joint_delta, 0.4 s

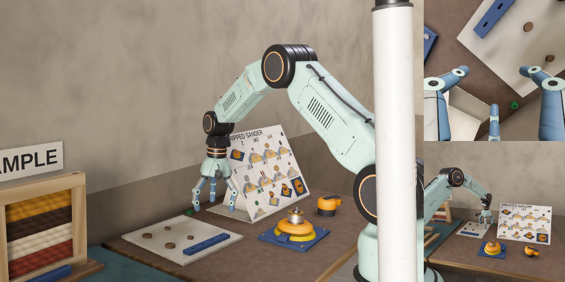R joints 21 42 78 5 53 -34, 545 -211 928, 1 2 -100, 98 18 1, 100, tips 0 -58 147, 50 29 147, -50 29 146. Torso joints 288. Base. Camera -204 850 1365, 57 -80 -18, -81 -59 3

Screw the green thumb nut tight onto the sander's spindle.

R490654236510604410501t500500500i500500500m500500500 B500500500
